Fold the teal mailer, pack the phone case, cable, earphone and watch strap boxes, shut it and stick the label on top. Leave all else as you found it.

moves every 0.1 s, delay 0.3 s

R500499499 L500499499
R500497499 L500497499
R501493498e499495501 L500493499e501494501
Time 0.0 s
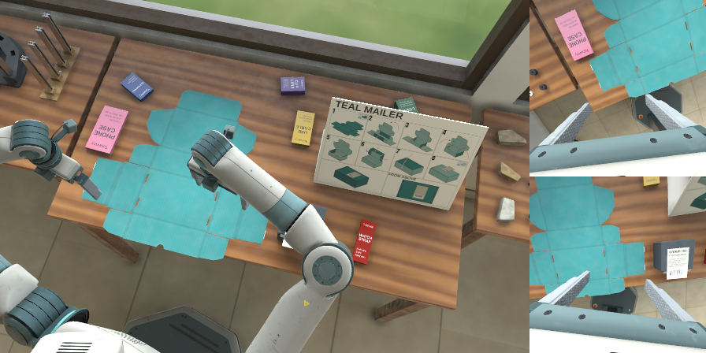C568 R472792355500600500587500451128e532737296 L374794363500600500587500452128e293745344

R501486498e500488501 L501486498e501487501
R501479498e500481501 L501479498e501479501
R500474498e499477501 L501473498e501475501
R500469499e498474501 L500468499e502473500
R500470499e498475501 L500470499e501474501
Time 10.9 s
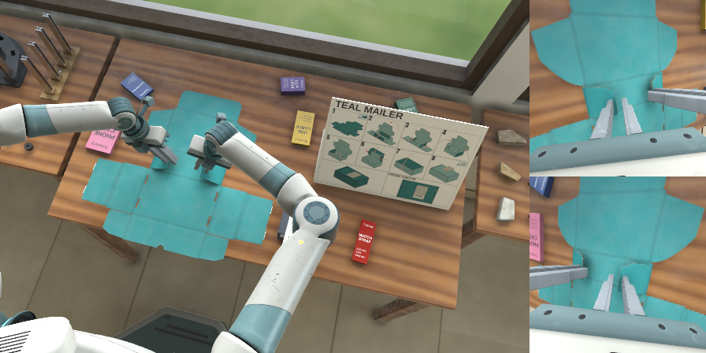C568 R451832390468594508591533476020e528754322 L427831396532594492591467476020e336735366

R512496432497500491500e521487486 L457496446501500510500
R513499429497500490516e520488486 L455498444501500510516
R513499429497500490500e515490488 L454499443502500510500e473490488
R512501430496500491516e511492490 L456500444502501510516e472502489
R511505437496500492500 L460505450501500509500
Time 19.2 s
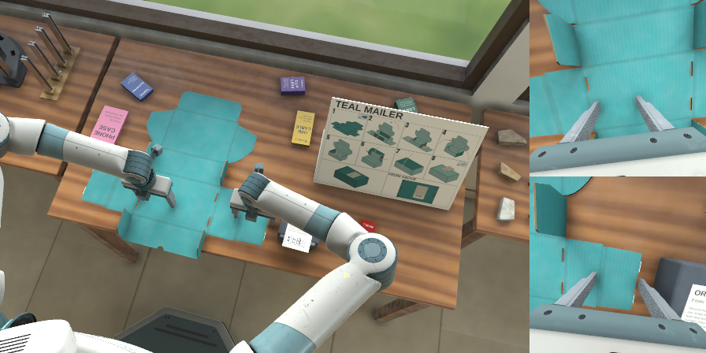C568 R491841352496600502597504475097e556747300 L418841367500600500597500475084e344732368

R494500501
R493497501
R492492501500500503500
R491485502501500507500
R490480502503500512506
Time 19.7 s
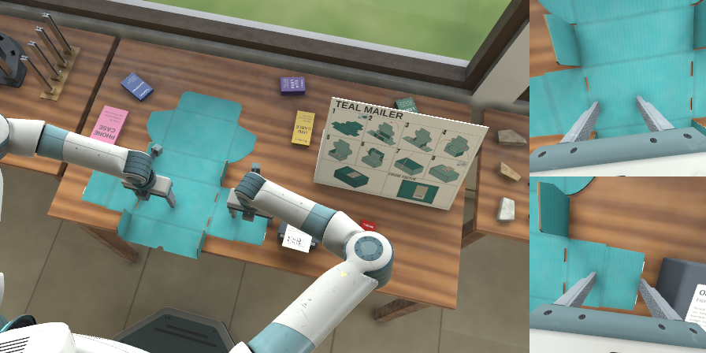C568 R490841352497600501597503475099e555747301 L418841367500600501597500475084e344733368

R488474502504500517500
R485470503505500520500
R480469504505500520500
R475470506505500517500e510499485
R468475508503500512500e500497500
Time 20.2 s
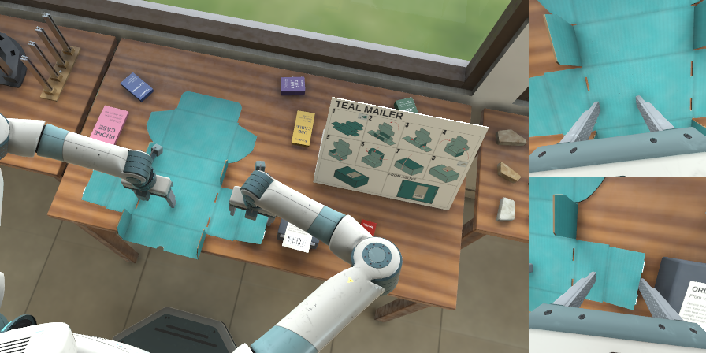C568 R489835352488599503596513475100e559746296 L418841367500600500597500475084e343733368

R461481510e491498513
R456492511e485503521
R456504511502499506505e484508521 Le506506502
R463518509e486515516
R473530506501499506490e489525510
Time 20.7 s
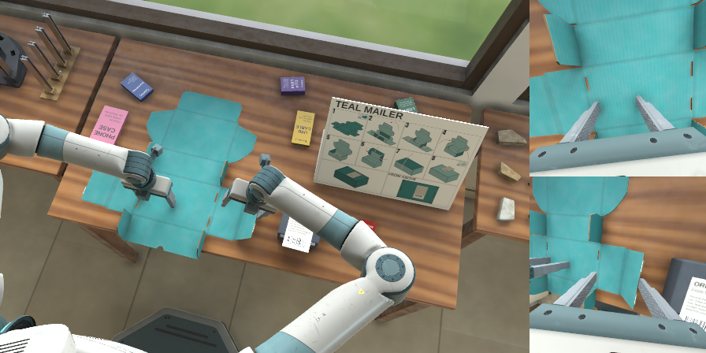C568 R481821355472596508592529475098e561742293 L418841367500600501597500475084e344733368

R486542503501500504486e495528503
R493540502502500504466
R498529501
R499523500501500501483
R496515500500500501500
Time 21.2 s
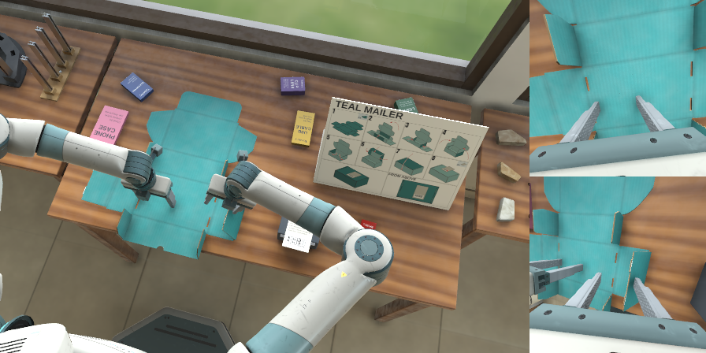C568 R467827358469595507592532476076e554746302 L418841367500600500597500475084e344732368

R492503502500500501497
R485488504
R479474505
R480467505
R485469504
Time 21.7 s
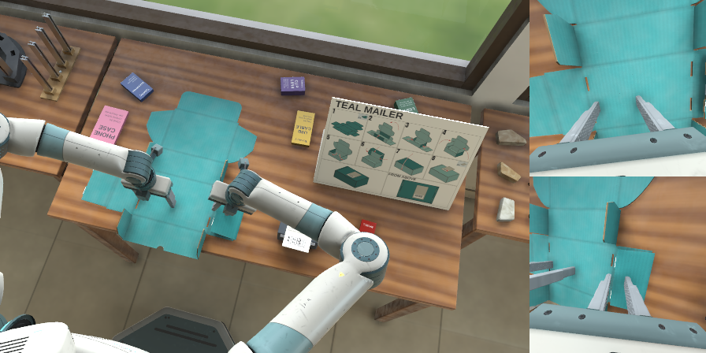C568 R466836358467594508591534476031e553752302 L418841367500600500597500475084e344732368

R492480502
hold
hold
hold
hold
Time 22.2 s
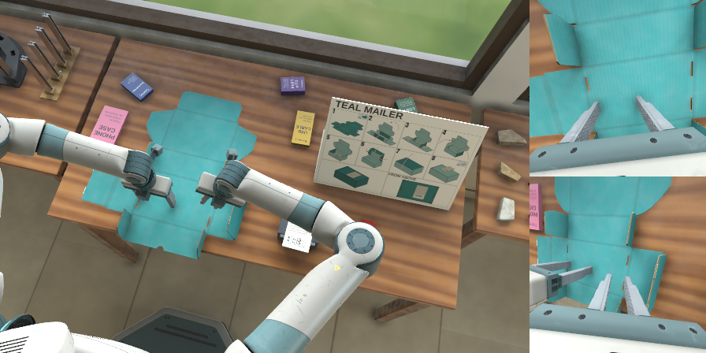C568 R459825360467594509591534476030e550747306 L418841367500600500597500475084e344732368

hold
R500500501
hold
R500501501
hold
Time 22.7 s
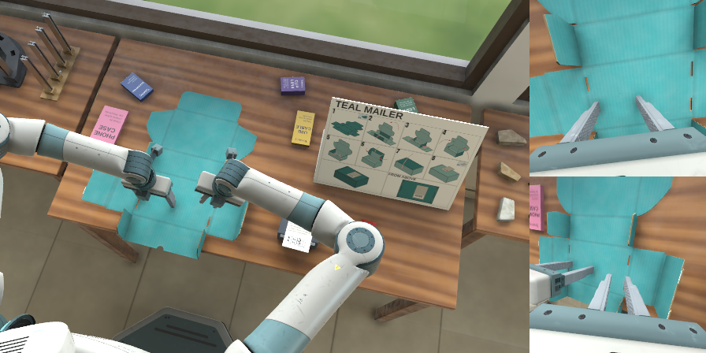C568 R459824360467594509591534476030e550747307 L418841367500600500597500475084e344732368

hold
hold
R487499502500500497500 L495493500
R475499503499500494510e474492525 L490474502
R467500502498500490500e461488535 L480461506500500499500
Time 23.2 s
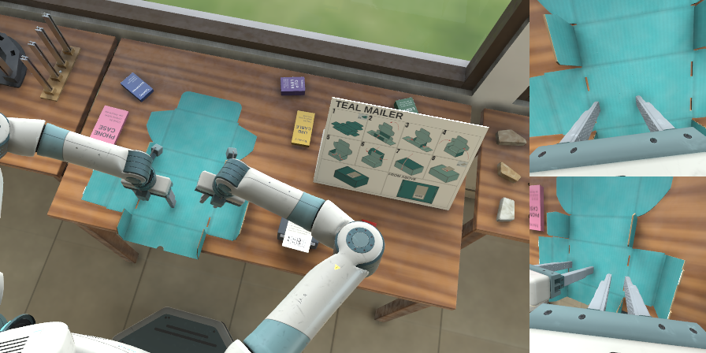C568 R459824360467594509591534476030e550747307 L418841367500600500597500475084e344732368

R467501500497500487527e453486538 L470458509
R471504499496500485500 L457469512500500498500
R475508500496500484513 L447480517499500498504e445490483
R481513500496500486500 L437489521e440496479
R485516500497500488509 L433495523499500499506e441501476
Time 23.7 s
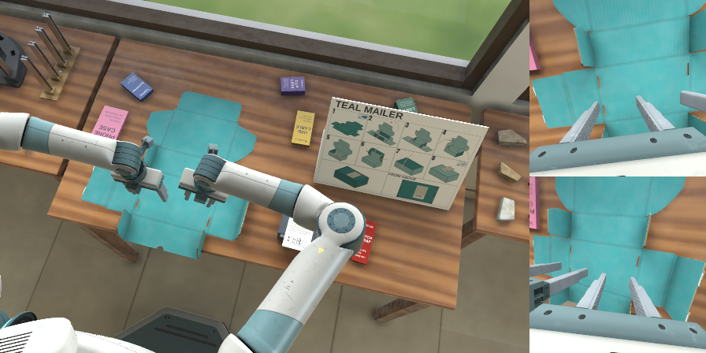C568 R451825362475597507593526475054e538743317 L414832369500600500597500475085e336725366

R491520499498500491500 L437502521500500499500e447507476
R494520499499500494505 L445508518500500498504e456510478
R498514499 L460518513
R500507499 L474525508
L488521504
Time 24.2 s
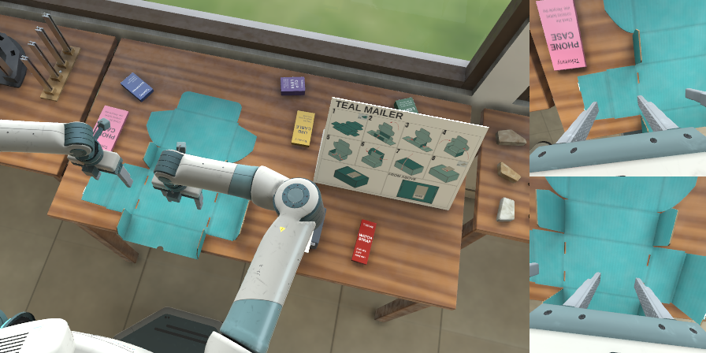C568 R440831362498600500597502474080e518741329 L385825379504600499597496475092e308723355

L496510501
hold
hold
L500499499500500500500
hold
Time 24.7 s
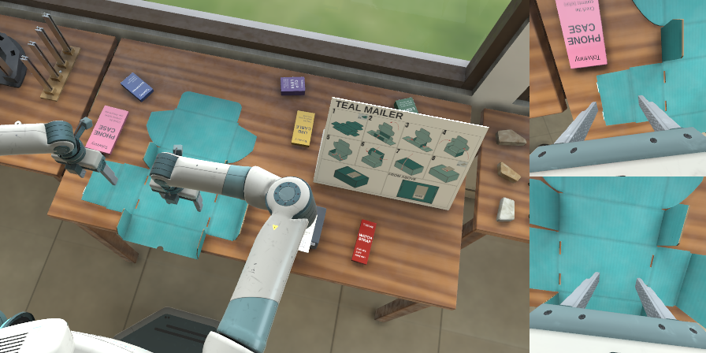C568 R440835362500600500597500474085e515743330 L373834383505600499597495475096e300728351

R501499498
R501498498
hold
hold
hold
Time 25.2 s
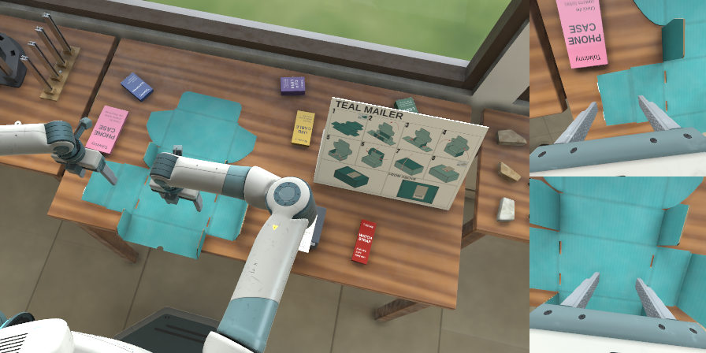C568 R440835362500600500597500474085e515743330 L372834383505600499597495475096e300728351

R501509498 L502507498
R501517497 L503515498
R501518497500499500500 L502519498
R501513498 L501517498
R501508499 L501511498
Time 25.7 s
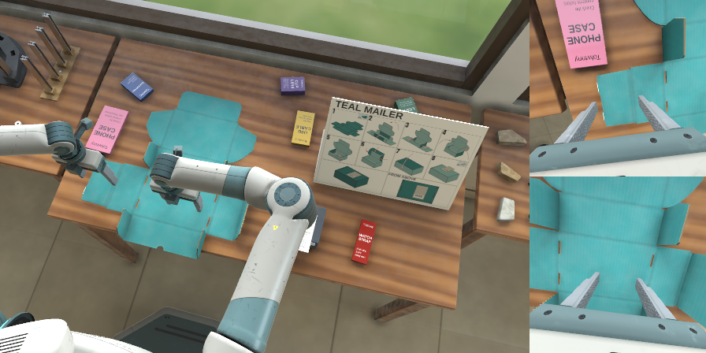C568 R440835362500600500597500474085e515743330 L373834383505600499597495475096e300728351

R501506498 L502507498
R500506499 L504502498
R501508499 L506501498
R501511499 L507501497
R501513499 L507501498e505499503
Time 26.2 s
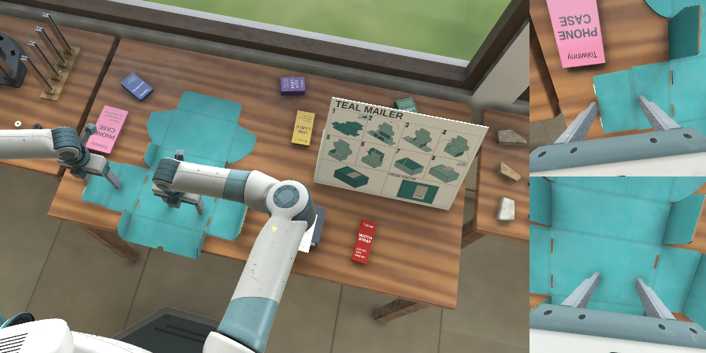C568 R440841361500600500597500475084e515747330 L373841383505600499597495475096e302732353

L507501498
L508500498
L508496497
L509492497499500497507
L510485497498500493500
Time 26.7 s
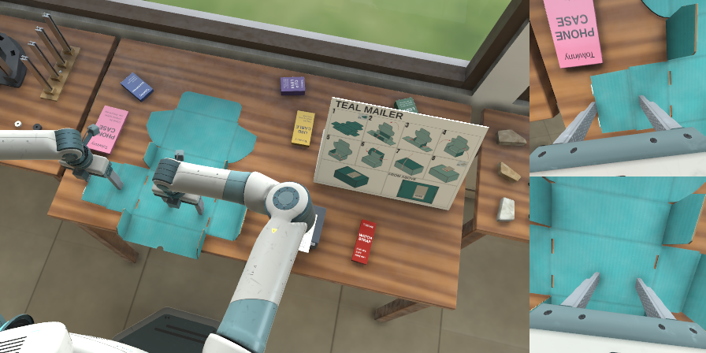C568 R440841361500600500597500475084e515748330 L375841382503600500597497475099e304732354

L512480496496500488500
L513474495495500482500
R500513499 L516470495494500479500
L520469494495500480500
L525470493495500483500
